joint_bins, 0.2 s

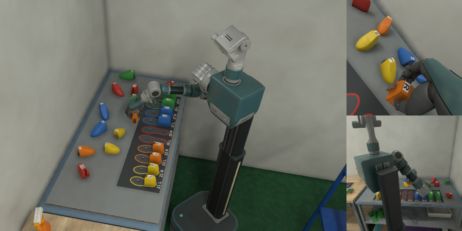R joints -37 19 43 122 32 -62 4, 275 -473 142, 1 -6 -100, 90 -44 4, 33, tips 15 23 124, 24 69 125, 6 72 125, -10 43 56, -22 42 51. Torso joints 903. Base. Camera 1032 780 1519, -47 -56 -68, -80 59 7

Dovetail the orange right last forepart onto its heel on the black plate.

121 132 125 131 141 134 116 48 128 128 128 128 128 128 128 128 128 128 128 128 128 128 128 128 128 128 128
